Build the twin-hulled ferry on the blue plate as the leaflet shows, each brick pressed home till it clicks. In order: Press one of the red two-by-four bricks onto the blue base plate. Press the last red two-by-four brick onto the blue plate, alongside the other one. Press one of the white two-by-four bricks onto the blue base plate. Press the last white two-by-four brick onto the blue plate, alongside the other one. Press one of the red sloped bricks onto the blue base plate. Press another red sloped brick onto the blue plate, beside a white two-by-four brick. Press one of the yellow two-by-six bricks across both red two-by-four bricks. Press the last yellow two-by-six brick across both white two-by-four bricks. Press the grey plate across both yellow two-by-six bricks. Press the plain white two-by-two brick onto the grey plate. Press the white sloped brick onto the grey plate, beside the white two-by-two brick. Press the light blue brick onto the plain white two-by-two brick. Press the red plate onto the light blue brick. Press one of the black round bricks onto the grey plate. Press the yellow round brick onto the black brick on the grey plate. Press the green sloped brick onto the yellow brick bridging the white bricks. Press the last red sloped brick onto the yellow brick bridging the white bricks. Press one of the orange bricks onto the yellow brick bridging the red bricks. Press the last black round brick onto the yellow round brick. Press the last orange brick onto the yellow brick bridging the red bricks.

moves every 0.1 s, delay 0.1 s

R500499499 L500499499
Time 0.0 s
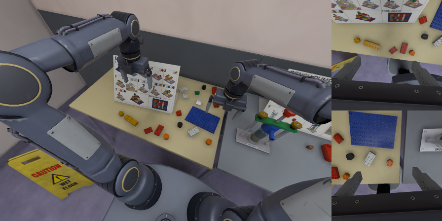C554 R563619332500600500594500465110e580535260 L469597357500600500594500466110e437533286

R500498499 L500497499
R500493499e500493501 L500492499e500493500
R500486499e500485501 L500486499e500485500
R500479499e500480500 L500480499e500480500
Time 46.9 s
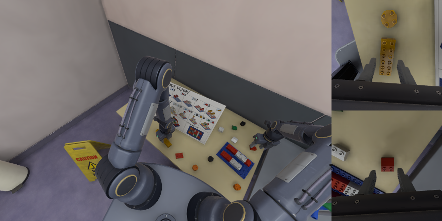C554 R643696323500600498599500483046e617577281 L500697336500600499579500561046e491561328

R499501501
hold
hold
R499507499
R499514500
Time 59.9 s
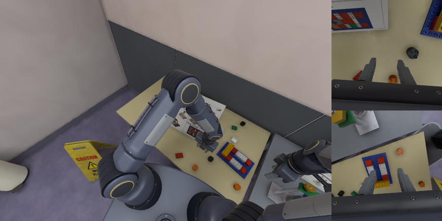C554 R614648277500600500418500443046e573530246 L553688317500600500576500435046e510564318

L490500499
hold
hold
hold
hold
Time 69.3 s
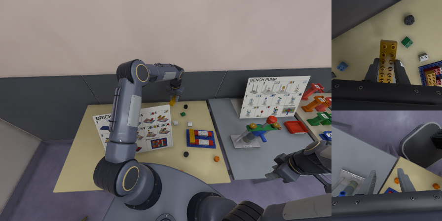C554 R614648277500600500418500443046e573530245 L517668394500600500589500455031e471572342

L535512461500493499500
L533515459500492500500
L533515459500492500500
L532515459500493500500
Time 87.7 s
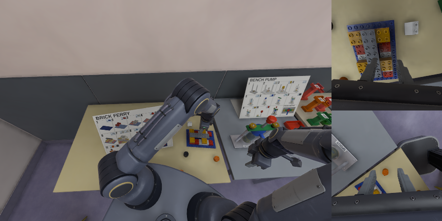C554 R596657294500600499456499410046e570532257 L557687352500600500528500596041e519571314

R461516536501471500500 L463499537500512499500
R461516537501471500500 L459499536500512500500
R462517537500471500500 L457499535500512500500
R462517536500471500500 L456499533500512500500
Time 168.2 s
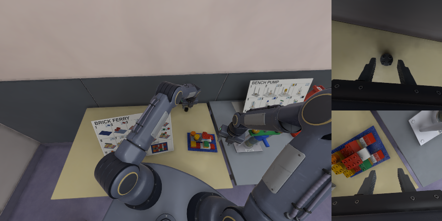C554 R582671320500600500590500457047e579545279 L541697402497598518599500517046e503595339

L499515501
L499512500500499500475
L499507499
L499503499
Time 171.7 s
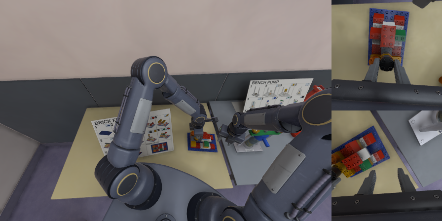C554 R582671320500600500590500457047e579545279 L550679335519598499494501400030e487561331

L500503499
L499502499
L499503499
L499505499
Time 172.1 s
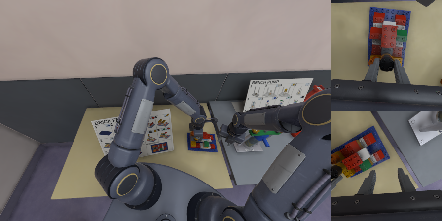C554 R582671320500600500590500457047e579545279 L550680335519598500495501400030e488562331

L499508499
L499510499500500501500
L499509499
L499510499
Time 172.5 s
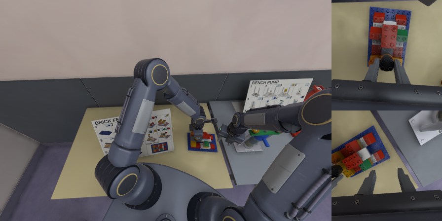C554 R583671320500600500590500457047e580545280 L550681336519598500495501400030e489563332

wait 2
L499505499
L499500499500500501511
L499499499
hold
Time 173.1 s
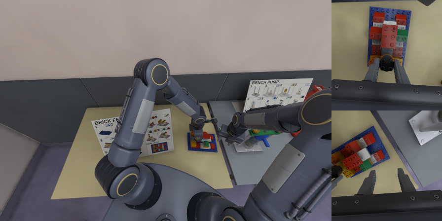C554 R582671320500600500590500457047e579545280 L550681335519598500495501400030e489563331

L499499499500500500500
L499498499
L499491499
L499483499500499500500
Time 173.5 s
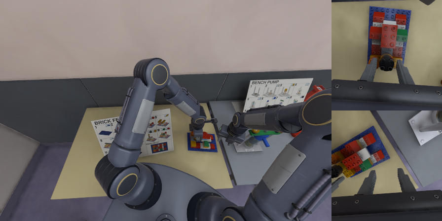C554 R582671320500600500590500457047e579545279 L550681335519598500495501400041e489563331

L496482497500494501500
L490487494500488503505
L482499488500481505500
L476512484499476505500
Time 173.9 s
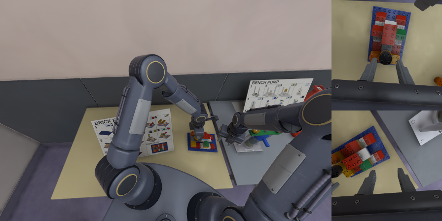C554 R582671320500600500590500457047e579545279 L548675334517599501504500400041e487557327

L473522482498474505500
L472528482498473506500
L478528485498474506500
L484526489497474505500
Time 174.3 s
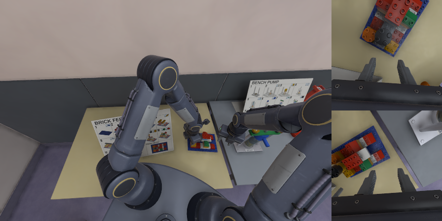C554 R582671320500600500590500457047e579545279 L537683327507600503542500409046e497555320

L491520494497477504500
L496514497498483503500
L498507498499491502500
hold
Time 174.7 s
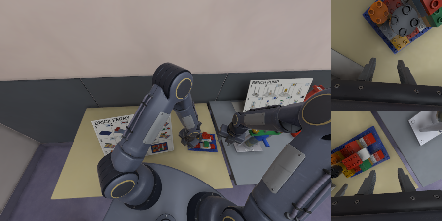C554 R582671320500600500590500457047e579545279 L532693324500600501570500428046e506560318

hold
B499500500
B492499500
B479496500
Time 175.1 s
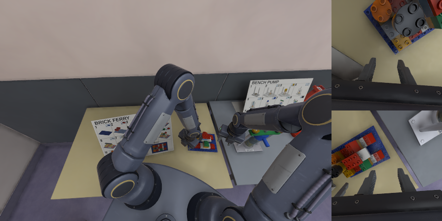C554 R582671320500600500590500457047e579545279 L532693323499600500571501430046e506561318

B465494499
B454492499
B446491499
B442490499
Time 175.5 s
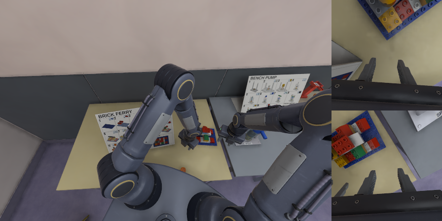C554 R582671320500600500590500457047e579545278 L532693323500600500571501430046e506560317

B445490499
B451491499
B460493499
B471495499
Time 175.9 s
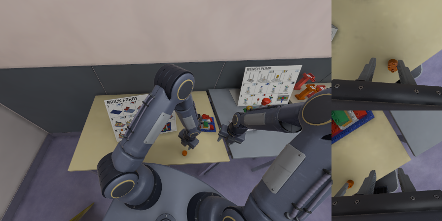C553 R582671321500600500590500457047e579545280 L532693324500600501571501430046e506561319

L499499500 B486498500
hold
hold
hold
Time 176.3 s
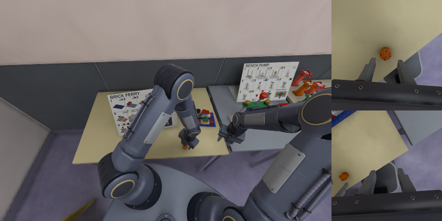C554 R583671321500600500590500457047e579545280 L532693324500600501571501430046e506561319

hold
hold
hold
hold
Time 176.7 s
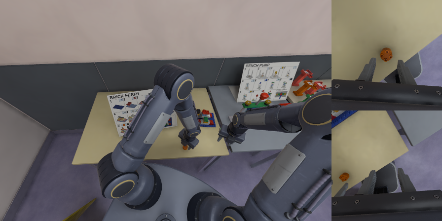C554 R582671320500600500590500457047e579545279 L532693324500600500571501430046e506561318

L499501500500492500500
L499503500500483500500
L500505500500477500500
L500505500500473500500
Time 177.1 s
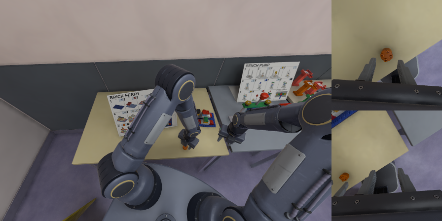C554 R582671320500600500590500457047e579545279 L532694324499600500579501439046e507561318

L500504501500471500500
L499504501500471500500
L499504500500475500500
L499503500501481499500
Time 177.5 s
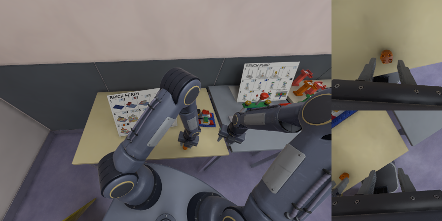C554 R582671320500600500590500457047e579545279 L532696324499600500597501477046e511562315

L500501500501489499500
L499500499500497500500
hold
hold
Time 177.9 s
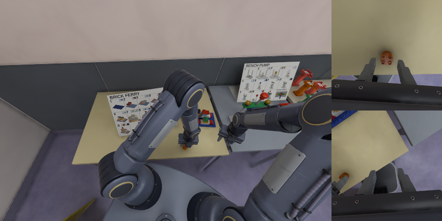C554 R582671320500600500590500457047e579545279 L532697324500600500600500496046e513563314

hold
hold
L500507500
L500514500
L499515500
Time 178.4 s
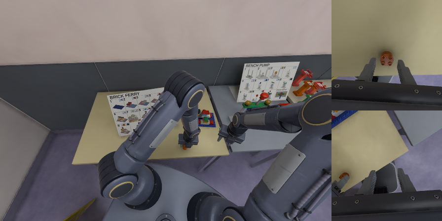C554 R582671320500600500590500457047e579545279 L532699324500600500600500496046e513564315

L500512500500500499475
L499507499
L499503499500500500500
hold
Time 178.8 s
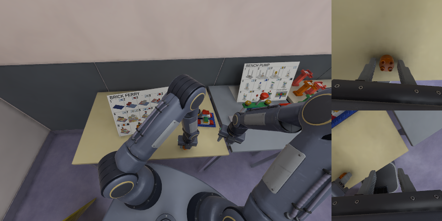C554 R582671320500600500590500457047e579545279 L532704324500600500600500496045e516569316

hold
hold
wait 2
L501489502
L503479507
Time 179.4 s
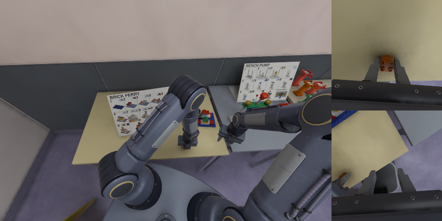C554 R582671320500600500590500457047e579545279 L532704325500600500600500496030e516569316

L507473518
L512471530
L516472538
L517475541
